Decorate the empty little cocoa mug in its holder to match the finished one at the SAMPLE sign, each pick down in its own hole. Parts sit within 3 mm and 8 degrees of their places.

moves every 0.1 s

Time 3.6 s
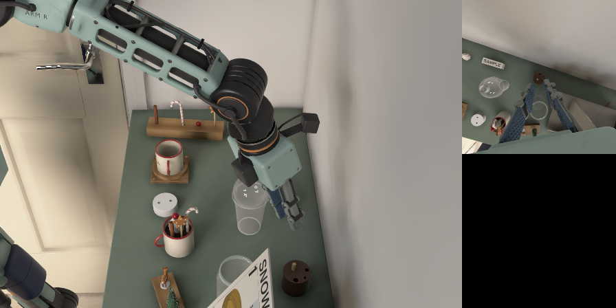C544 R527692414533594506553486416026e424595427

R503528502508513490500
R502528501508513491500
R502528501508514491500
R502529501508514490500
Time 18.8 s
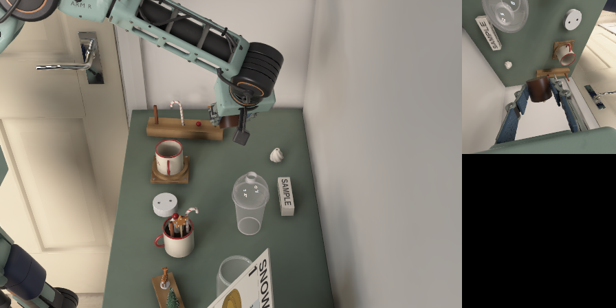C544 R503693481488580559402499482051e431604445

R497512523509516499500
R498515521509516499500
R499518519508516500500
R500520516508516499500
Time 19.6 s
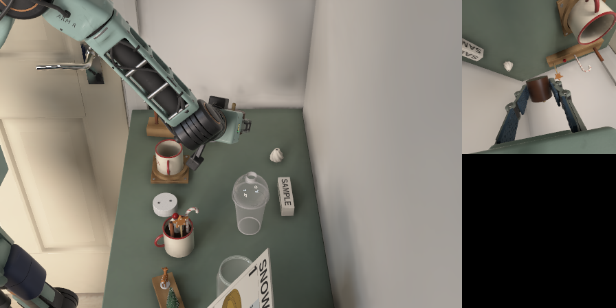C544 R503711494524561576405500530051e429601443

R504530502508516498500
R506532501508516497500
R506531500508516496500
R505528499506514496500
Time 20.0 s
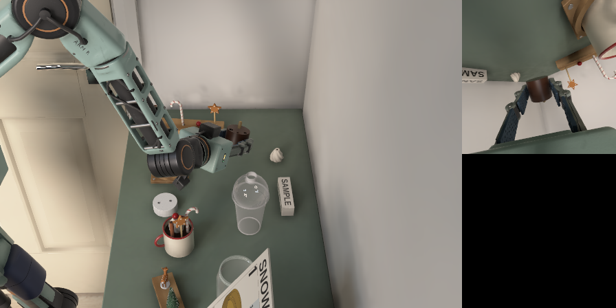C544 R505725494544550574414499551051e436609443

R504523499504511496500
R502518500502506498500
R500513499
R500507499
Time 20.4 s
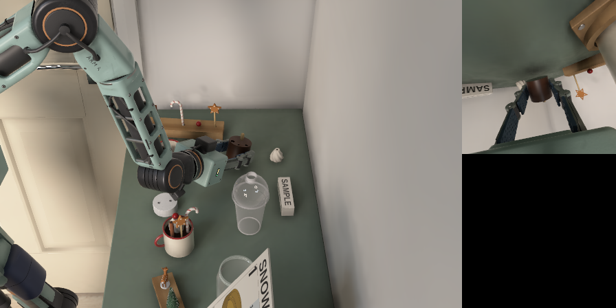C544 R506732494551547572418499558051e441616444

hold
hold
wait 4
R500501501
R500503501
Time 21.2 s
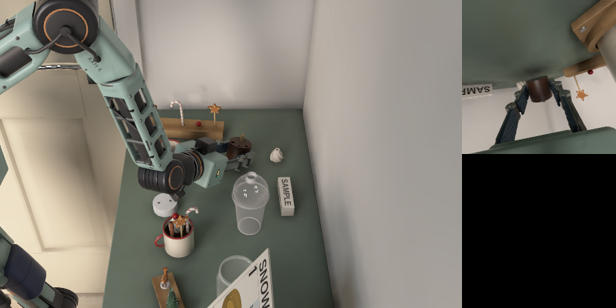C544 R506732494551547572418499558051e441616444

R500504500
R500504500
R500503499
R500503500500500499515
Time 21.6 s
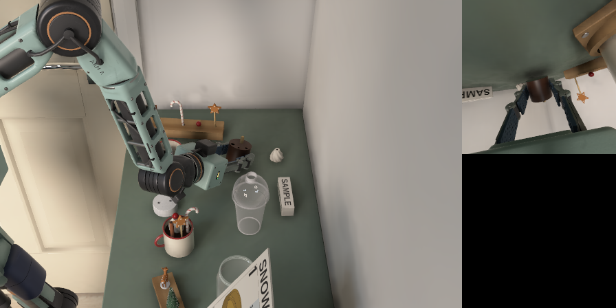C544 R506734494551547572418499558051e442618444

hold
R500501500500500500500
hold
hold
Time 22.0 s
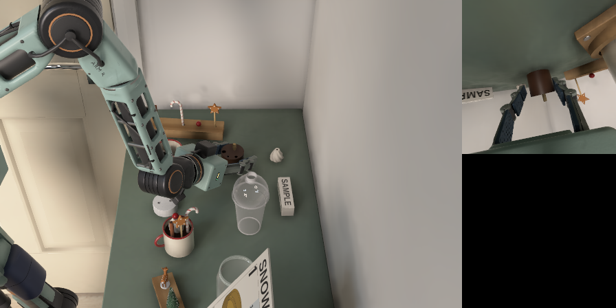C544 R506735494551547572418500558066e442618445

hold
R499496501500500500508
R498490501
R498480501
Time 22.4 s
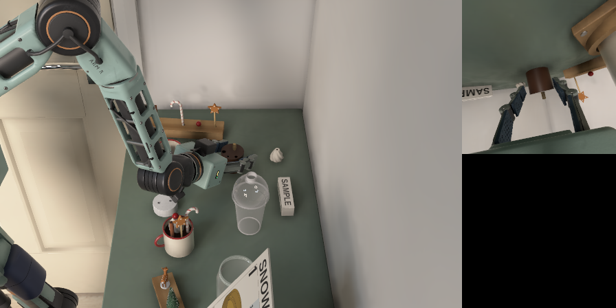C544 R506733494551547572418500558073e441617444

R499473501e484478500
R500476501497496503500e483478500
R500484501494492505500
R500491500491490506500
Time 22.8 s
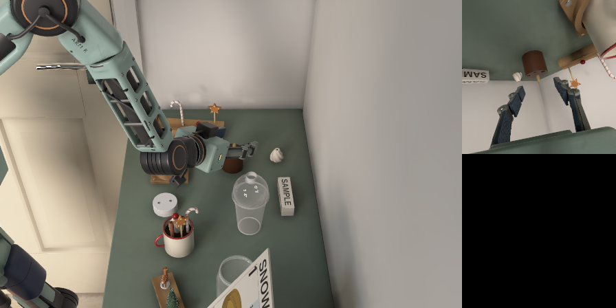C544 R505724494547551572416499555074e435608444

R499494499488488506500
R499494499487487506500
R500494499487487506500
R500495499487488504500
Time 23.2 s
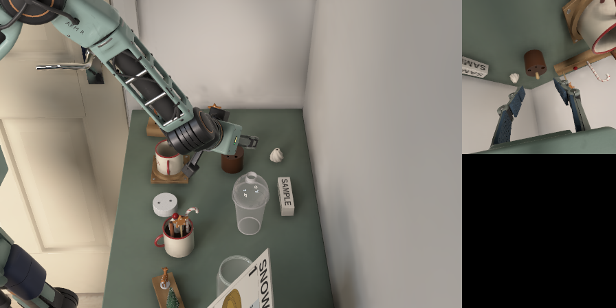C544 R505720494527568568407500537074e431604445

R499496499486487503500
R499495499485487502500
R499495499485488502500
R499495500486488501500
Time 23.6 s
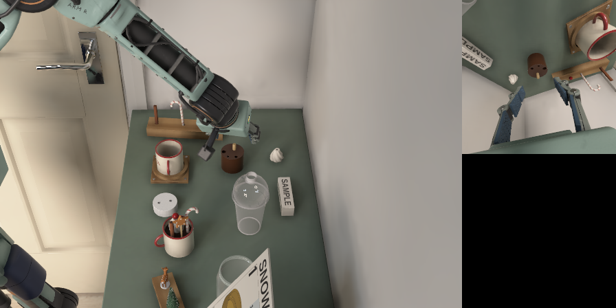C544 R505718494512582555402503518074e429604453

R499496500486487501500
R499496500485487501500
R499496501485488501500
R499496501486488500500
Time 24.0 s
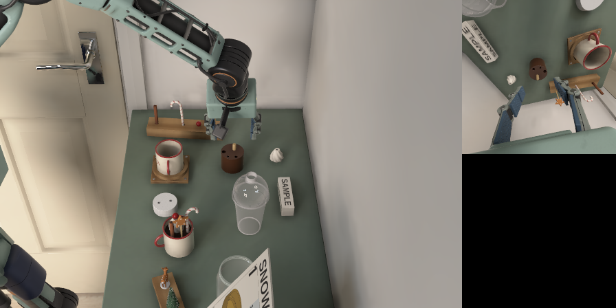C544 R504716494503593538400504498074e427606461

R499496501486487500500
R499496502486487500500
R498497502486488500500
R498498503486488499500
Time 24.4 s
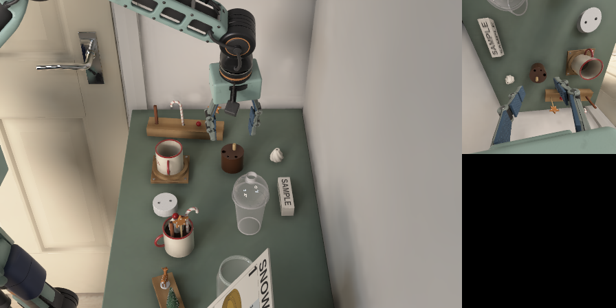C544 R503714494498598518402502479074e426610469

R498498503486487497460
R498499504486487496460
R498499504487487495460
R498500504487488494461e483504523
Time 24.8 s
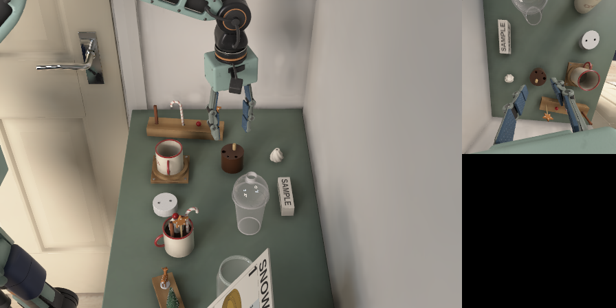C544 R503714496502600497408501460053e422613477

R498500503487488492500
R498501504488487492500
R499502502489487491500
R499503502489487491500
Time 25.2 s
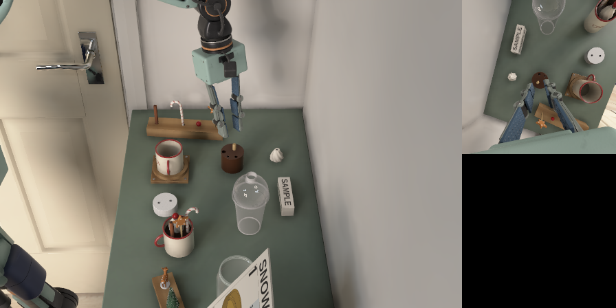C544 R502714497517597481418503443026e413613486

R499503502489487491500
R500503502489488491500
R501504501489488490500
R500505501489487490500
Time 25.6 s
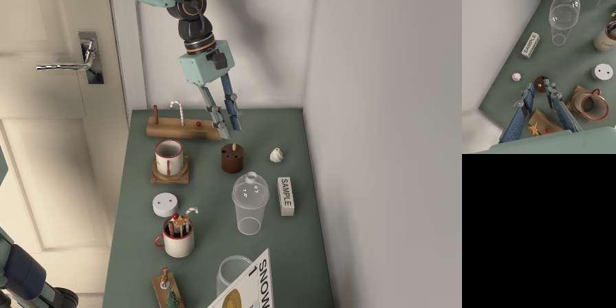C544 R502716498535589471431503428026e403614493

R500505500489487490500
R500504500490488490500
R501504500492490491500
R501503500495493494500
